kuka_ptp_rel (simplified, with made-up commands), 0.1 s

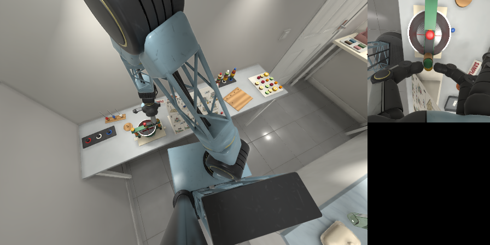R joints -48 30 -16 129 40 24 -14, 460 316 220, -2 13 -99, 98 19 0, 21, tips 0 -24 158, 30 120 161, 0 21 161, -30 120 161. Torso joints 702. Base. Camera 1 192 982, 44 -10 -89, -22 -97 0

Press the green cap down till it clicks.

PTP_REL {A1 -0.25, A2 0.06, A3 -0.15, A4 -0.12, A5 -0.02, A6 0.19, A7 0.15}
SET_index({index_x 0.0, index_y 1.0, index_z -0.4})
SET_ring({ring_x 0.0, ring_y 1.0, ring_z -0.4})
